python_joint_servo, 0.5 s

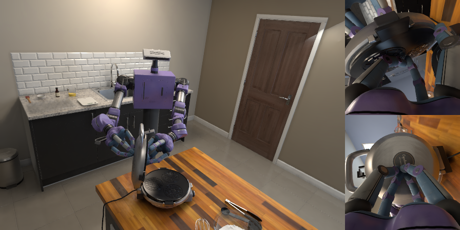R joints 49 13 71 -139 72 -19, 894 -216 250, 75 62 -25, -58 44 -68, 2, tips 0 -18 181, 12 -9 179, 11 3 174, 1 -5 172. L joints 64 -16 38 64 -57 -12, 914 -150 223, 57 -78 -26, -54 -12 -84, 195, tips 0 112 178, -7 -3 165, 0 -118 175, -12 10 178. Camera 1818 -274 873, -89 23 -40, 21 97 10
right.servo_j([0.850, 0.229, 1.232, -2.434, 1.260, -0.327])
right.gripper.move(0.002)
right.move_thumb(0.000, -0.018, 0.181)
right.move_index(0.012, -0.009, 0.179)
right.move_middle(0.011, 0.003, 0.174)
right.move_ring(0.001, -0.005, 0.172)
left.servo_j([1.122, -0.288, 0.657, 1.120, -0.990, -0.211])
left.gripper.move(0.195)
left.move_thumb(0.000, 0.112, 0.178)
left.move_index(-0.007, -0.003, 0.165)
left.move_middle(0.000, -0.118, 0.175)
left.move_ring(-0.012, 0.010, 0.178)

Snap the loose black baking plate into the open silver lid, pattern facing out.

right.servo_j([0.851, 0.229, 1.231, -2.433, 1.260, -0.328])
right.gripper.move(0.000)
right.move_thumb(0.000, 0.017, 0.159)
right.move_index(-0.029, 0.000, 0.147)
right.move_middle(0.000, -0.027, 0.149)
right.move_ring(0.027, 0.000, 0.149)
left.servo_j([1.122, -0.289, 0.659, 1.117, -0.991, -0.209])
left.move_thumb(0.000, 0.108, 0.180)
left.move_index(-0.001, 0.007, 0.166)
left.move_middle(0.000, -0.117, 0.176)
left.move_ring(-0.004, 0.004, 0.174)
